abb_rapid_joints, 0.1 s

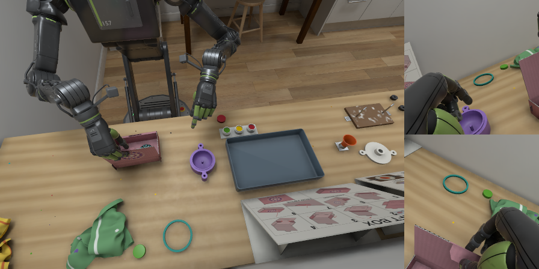R joints 56 13 -45 87 38 -84 50, 573 0 150, -11 30 -95, 99 7 -9, 1, tips 15 35 125, 16 59 126, 6 44 75, -10 41 66, -22 39 60. L joints 3 45 -3 126 44 -51 30, 476 231 142, 34 -39 -85, -92 5 -39, 40, tips 15 -9 124, 14 -85 125, 6 -44 74, -10 -40 66, -21 -39 60. Torso joints 369. Base. Camera 903 205 749, -51 7 -86, 14 99 0
T_ROB_R: MoveAbsJ [56.4,13.0,-45.4,86.8,37.9,-83.7,50.4], vmax, fine, tool0;
T_ROB_R: g_MoveTo 1.5;
T_ROB_R: Set_thumb [15.5,35.1,124.5];
T_ROB_R: Set_index [15.6,59.2,125.7];
T_ROB_R: Set_middle [6.4,43.9,74.7];
T_ROB_R: Set_ring [-9.9,40.6,66.1];
T_ROB_R: Set_little [-21.6,39.4,59.8];
T_ROB_L: MoveAbsJ [2.6,45.3,-3.2,125.6,43.5,-51.4,30.5], vmax, fine, tool0;
T_ROB_L: g_MoveTo 40.2;
T_ROB_L: Set_thumb [15.1,-8.9,124.4];
T_ROB_L: Set_index [14.5,-84.8,125.3];
T_ROB_L: Set_middle [6.1,-43.5,74.2];
T_ROB_L: Set_ring [-9.6,-40.2,65.6];
T_ROB_L: Set_little [-21.0,-38.8,59.7];
Set_torso [369.0];
Set_base [0.0,0.0,0.0];

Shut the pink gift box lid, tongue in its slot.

T_ROB_R: MoveAbsJ [54.6,13.9,-46.2,89.4,35.1,-81.4,51.1], vmax, fine, tool0;
T_ROB_R: g_MoveTo 1.0;
T_ROB_R: Set_thumb [14.7,35.7,124.2];
T_ROB_R: Set_index [15.2,59.0,125.7];
T_ROB_R: Set_middle [6.5,43.5,73.9];
T_ROB_R: Set_ring [-9.9,40.6,65.4];
T_ROB_R: Set_little [-21.3,39.4,59.1];
T_ROB_L: g_MoveTo 40.0;
T_ROB_L: Set_thumb [15.1,-9.0,124.4];
T_ROB_L: Set_index [14.5,-85.5,125.3];
T_ROB_L: Set_middle [6.1,-43.5,74.3];
T_ROB_L: Set_ring [-9.7,-40.2,65.2];
T_ROB_L: Set_little [-20.8,-38.8,59.7];
